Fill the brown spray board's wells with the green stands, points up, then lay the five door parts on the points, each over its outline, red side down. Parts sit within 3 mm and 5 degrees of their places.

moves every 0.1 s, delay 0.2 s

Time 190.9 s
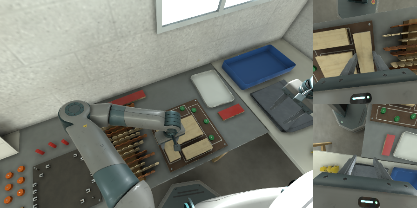C557 R635669337500600500462500592066e710616301 L510710320499600500407499462058e428626318

hold
R496503503500500500508 L499501499
R492508507 L499503499
R485517516 L499505500
R478525525 L499505500
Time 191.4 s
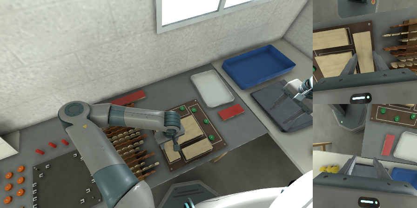C557 R634669337500600500462500592074e710616301 L510711320499600500407499462058e428626317

R471533534501500500500 L499504499
R466539540 L499503499501500499510
R464543542 L499502499501500499509
R463544544 L499500499
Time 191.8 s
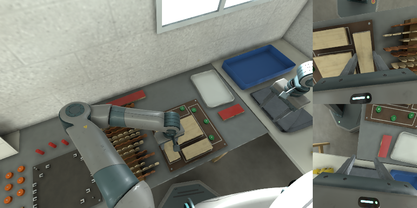C557 R628677345500600499462501592074e705618309 L510712320499600500408499462058e428627317

R463545544 L500494498500500500500
R464545543e462520541 L500487498
R467547539e465520536 L500476499e499481500
R472548533e468521529 L498465499e499472497
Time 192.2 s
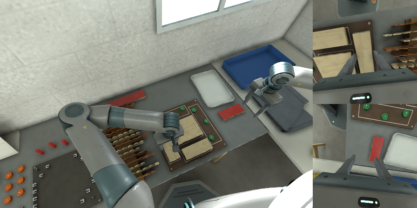C557 R617691359500600499462501592074e695623323 L510712320500600500408500462067e427627317

R480545523 L494452499
R488538514 L487443497
R493528507 L476440496
R497519502 L464442495
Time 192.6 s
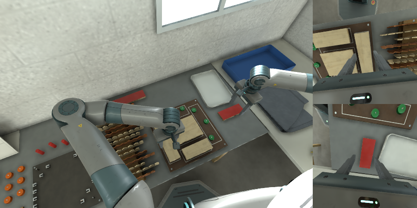C557 R608706369500600499462501592074e685629332 L509702320500600500408500462067e427620316

R498511500 L451450494
L442459493
L435467492
L433472492e453500428
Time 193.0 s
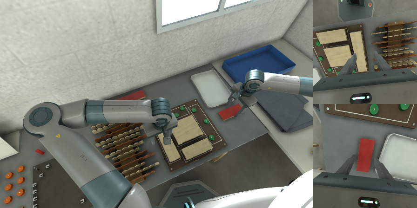C557 R607712370500600500462500592074e683633334 L498684319500600501408500462067e417609305

L431475492e459503427
L432477492
L435478492
L441481492
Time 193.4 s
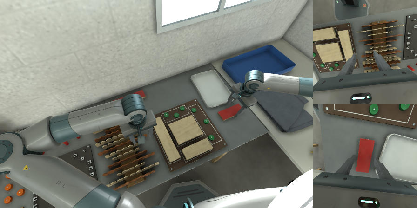C557 R607713370500600500462500592074e683634334 L477675317501600500407501462067e402608283

L454484494
L468489496
L482493498
hold
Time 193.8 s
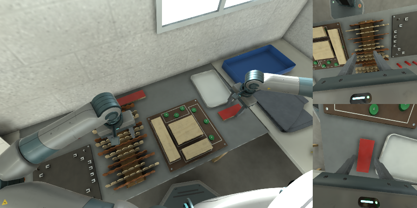C557 R607712370500600500462500592074e683634334 L460670315501600500407501462067e394611263

hold
hold
hold
hold
R501499499
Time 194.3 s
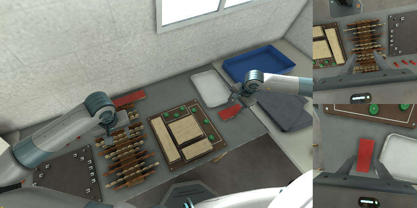C557 R607712370500600500462500592074e683634334 L456669314500600500407500462067e393612259

R502499499 L502499499
hold
hold
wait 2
R501504499 L502497501501501499500
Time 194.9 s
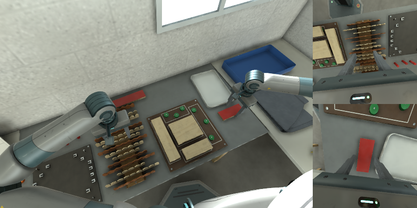C557 R607712370500600500462500592074e683634333 L457669314500600500408500462067e393612259

R501509498 L505495504503503498500
R501515498 L511491509507507496500
R501518498 L516487515511510494500
R501517499 L521484519515513492500
R501513499500500500470 L524481522517515490500
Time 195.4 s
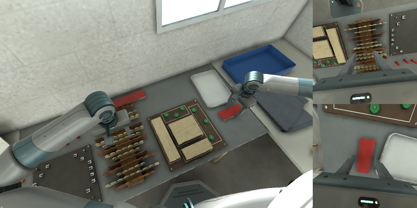C557 R607715370500600500462500592074e683635333 L458668316502600503407502464067e393612259

R500507499 L526480523517516489500
R500502499 L527479524518517489500
R500496499 L527479524518516489500
R500488499 L527478524518516489500
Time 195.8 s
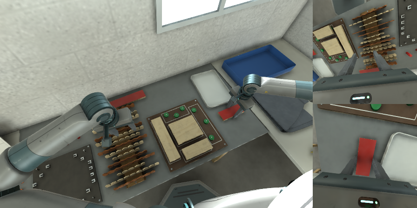C557 R608719370500600500462500592057e683637333 L464663322512598518403516480067e392613256

R499477499500500502500 L527477524518516489500e497502490
R497466499500501504500 L527477523518517489500
R493456499498501509500 L527477522519517489500
R488449498496502515500 L527477522519517489500
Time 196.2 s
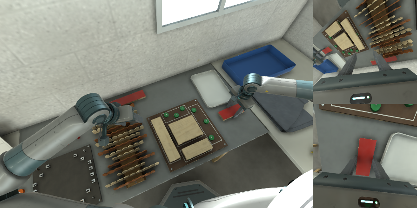C557 R607717370500600500462500592057e683636333 L473656330527591532404528501067e392614254

R484441499495503520500e517483486 L527476522519516489500
R481435498494503524500e517483485 L527476522518516489500
R480432498494503526500 L527475521518516489500
R480429498493503526500 L527475521518516489500
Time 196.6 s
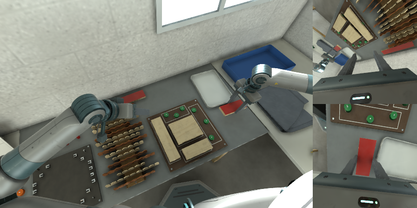C557 R604702370487599497464498593057e687631330 L481650337544579542410536525067e391615252

R480428499493504527500 L527475520518516489500
R480428499493504526500 L527476520518516488500
R479428499493504527500 L526476520518516488500
R477428499494503526500e507495493 L526476519519517489500
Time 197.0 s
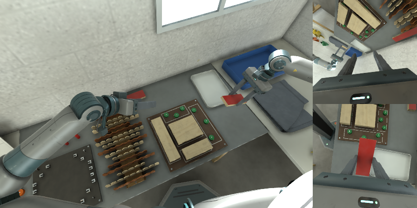C557 R598681369461592491468496595057e692627325 L489642344560565547421539547067e391617253

R475429499494503527500e504496496 L525475519519516489500
R471429499494503527500 L526475519519516489500
R466432500493504527500 L526475518518516489500
R461434501493504527500 L525476518518516489500
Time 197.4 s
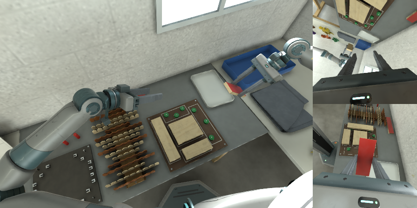C557 R591659369437577487473495596057e695626322 L497635351575548546436536567067e392619257

R455438501493504526500 L525475518518516489500
R452441501494503526500 L525475517518516488500e513522538
R449443501494503526500 L525475516519517488500e515528540
R448445501494503527500 L525476515519517488500e520537545
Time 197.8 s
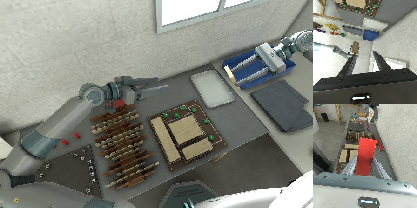C557 R580639370418555485478495598057e694627324 L505628357587531539452528583067e394624265

R447445502493504527500 L526477515519516489500e525549548
R448447502493504527500 L526479513518516489500e531556550
R450450502494504525500 L525481511516514490500e534553548
R454456501495503523500 L523485508513512491514e534546542
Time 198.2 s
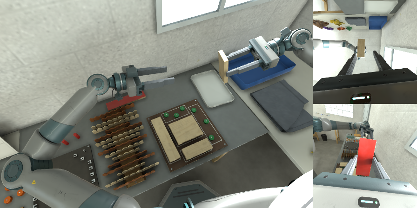C557 R561620370405526485483497599057e687632331 L513620363596512525474513596067e401638282

R459467499496502517500 L524488507509508494500
R464477497497502511500 L527490507
R471487497 L531492507503502498500
R477493496 L534493507
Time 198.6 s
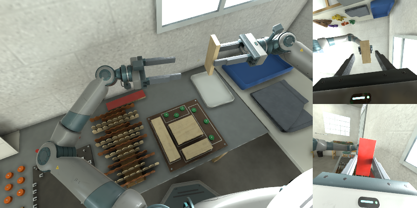C557 R548608371401505487487500599057e681636335 L520616366599502514486502599081e408648292

R485496497 L532496505
L527497503
R497499498 L518499501
hold
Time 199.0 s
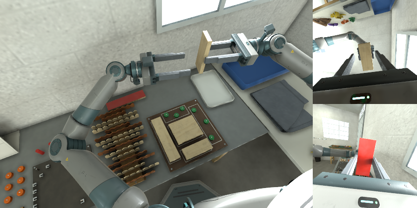C557 R540605370401500488488500599057e676636339 L529614369599500512488500599081e414649300

L504499499
hold
hold
L503498499500500501500
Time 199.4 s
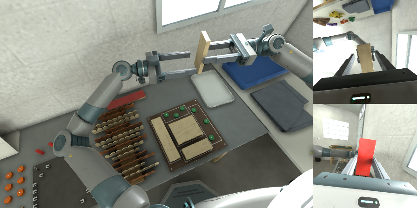C557 R539605370401500488488501599057e675636339 L534614369599500512488500599081e416649302

L507497499
L511497500499500501500e505493508
L514498500e506494509
L516499500500500501500
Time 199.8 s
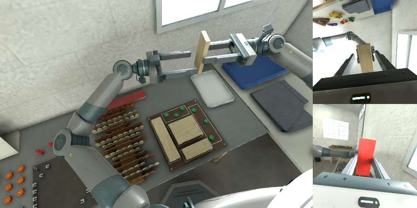C557 R539605370401500488488501599057e675636339 L535613370599500512488500599081e417649303

L516499500
L516499500
L513499500
L510499500
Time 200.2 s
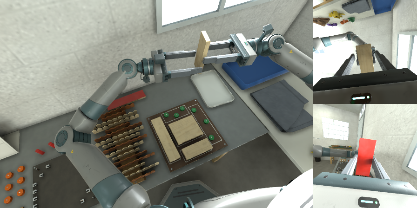C557 R539605370401500488488501599057e675636339 L540613370599501512488500599081e419646306

hold
L502499499
L500499499500500500464
hold
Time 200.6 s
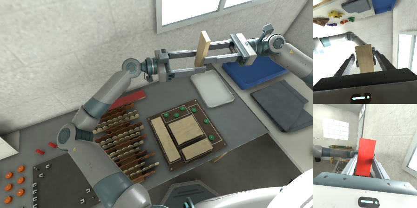C557 R539605370401500488488501599057e675636339 L542613371599501512488500599081e420646307

hold
hold
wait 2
R500499498500499500517
hold
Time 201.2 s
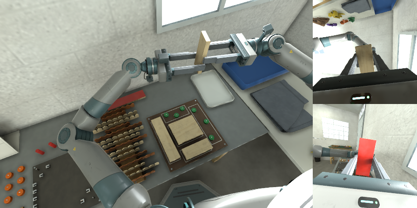C557 R539605370401500488488500599057e675636339 L542613371599501512488500599057e420646307

hold
hold
R503499499 L497499498
R509499500 L491499497
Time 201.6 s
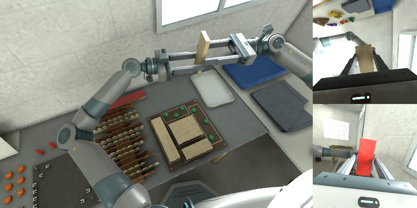C557 R539605370401500487487500599074e675636339 L542613371599501512488500599057e420646307

R519500501e511502492 L484500496
R529500501 L478501496
R534502500500501499500 L477505495499500502500
R533505498500501496500 L479510496499499505500
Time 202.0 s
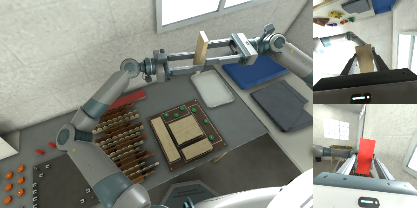C557 R541605371401500487487501599074e676637338 L540613370599501512488500599057e419647306

R531512494500502491500 L483520497497499510500e487486489
R533520489500502486500 L486532497496498516500
R537528484499503481500 L487541497495497521500
R541533481499504477500 L488548496495497524500
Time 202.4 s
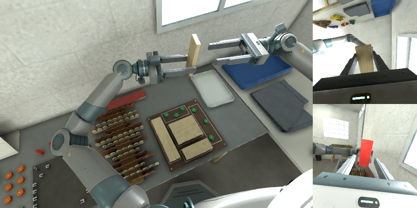C557 R551607371401503488488501599074e683636333 L534616369599505513487501599057e415646302

R544536480498504475500 L488551497494497525500
R545537480498504474500 L488552497494497525500e496472500
R546538480498504473500e525475472 L488553498494496525500e499473503
R546538480499504473500e521475473 L488552498494496526500
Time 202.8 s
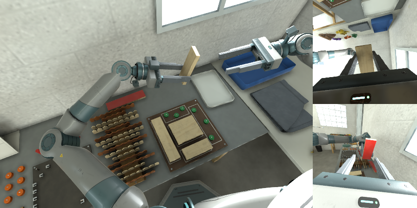C557 R563616366403524492493504600074e693628324 L530630369595528515484503599057e412638299

R547537479499505473500 L488552498494496526500
R548537479499505473500 L489552497494497526500
R548537479498505474500 L489552497494497526500
R548536479498504474500 L490551498494497525500
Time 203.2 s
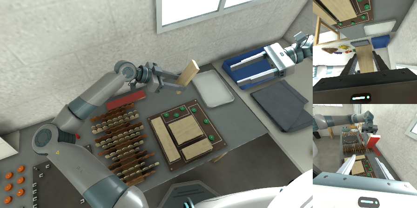C557 R577628360414550496499506600074e701620315 L526647368583553515479505598057e411630300

R548536479498504474500 L490551498494496525500
R549535479498504473500 L490550498494496525500e519483521
R549535479498504473500 L490550497494496526500
R550534478498504473500 L490549497495497526500
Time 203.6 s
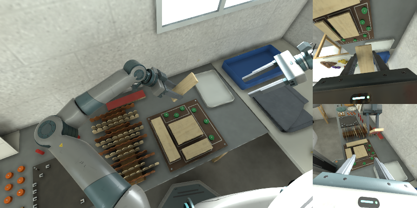C557 R592640354430571499506507600074e706617308 L523663368566574513474506596057e415626305

R550534478498505473500 L490550497495497526500
R550534478499505473500 L490549497495497525500
R550533478499505473500 L489549497494496525500
R550532478498504474500 L489548497494496525500e540495531
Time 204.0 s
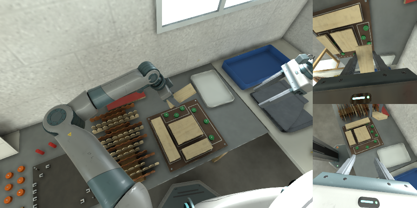C557 R608651348453588500512506599074e708615304 L521679367543590509469505595057e422621312

R548530479498504475500 L490545497494497524500
R546528480498504476500 L492540497495497522500
R539524482499503479500 L494535497496498518500
R530517486499502484500 L495530498498498512500
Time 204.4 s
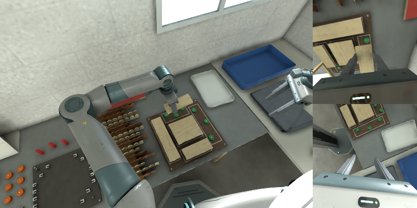C557 R624661342479598501519503598074e710616301 L518695367517598504464503593057e433620321

R519511490499502489500 L497525498499499507500
L497521498
L499516498
L499514499
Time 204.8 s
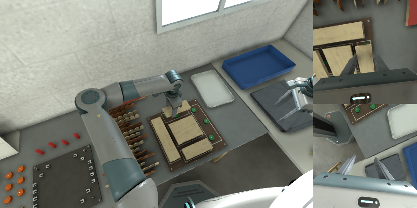C557 R635668338497600500522500598074e710617300 L516705366501600500462500593057e441622327

L500510499
hold
L500502499
hold
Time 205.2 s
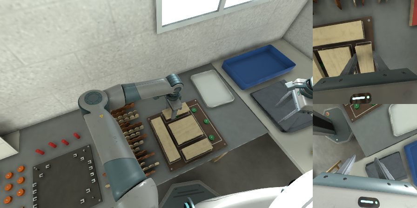C557 R636669337500600500523500597074e710617300 L516710366500600500462500592057e442625328

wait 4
R498499499 L498499498
hold
Re499495501
L498499499
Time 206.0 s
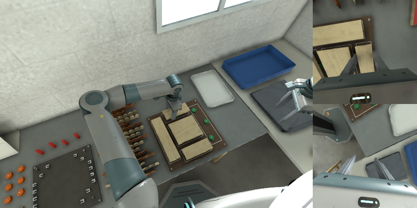C557 R635669337500600500523500597074e710617301 L516711366500600500462500592057e442625328

hold
hold
R499499498
hold
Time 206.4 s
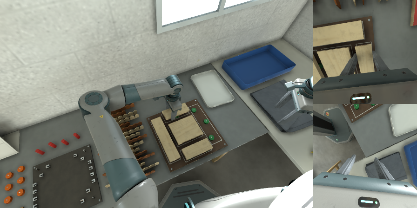C557 R635669337500600500523500597074e710616300 L516711366500600500462500593057e442625328

L499500499500500499500
L499502499501500498500
L499504499
L499505499501500498500
L499505499
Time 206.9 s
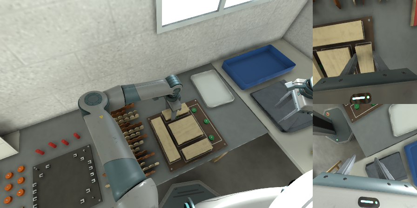C557 R635669337500600500523500597074e710615300 L516711366501600500462500592057e442626327

L499504499
L499503499500500500510
L499501499500500500509
hold
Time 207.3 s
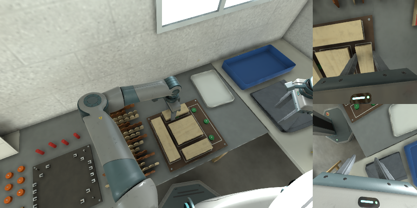C557 R635669337500600500523500597074e710615300 L516713366502600501462500592057e441627327

hold
L499496499
L499490498
L499484499500499500500e501489500
L499481499500496500500
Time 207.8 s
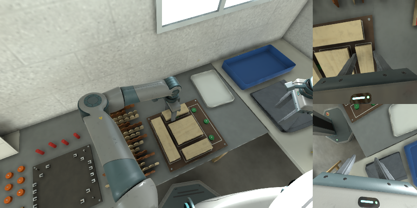C557 R635669337500600500523500597074e710615300 L516713366502600501462500592066e441627327

L497480500500490499500
L495480501500484499500
L492479503501479499500
L490479504501476499500
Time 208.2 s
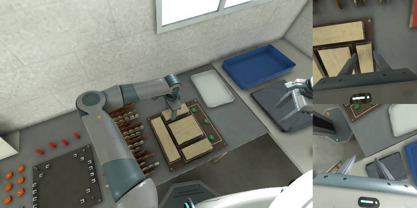C557 R635669337500600500523500597074e710615300 L515709366502600501459500591066e440624327

L487480505501475499500
L485482506500474499500
L483485506500474499504
L481487508500473499500e489492492
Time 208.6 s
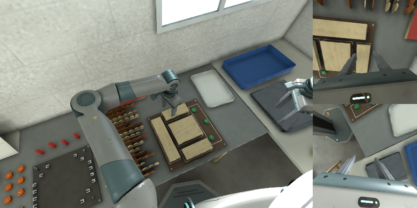C557 R635669337500600500523500597074e710615300 L513702368503600502439500579066e438621325

L479490509500473499500e489493492
L478492509500473499500
L478495509500474499500
L477498509500474499500
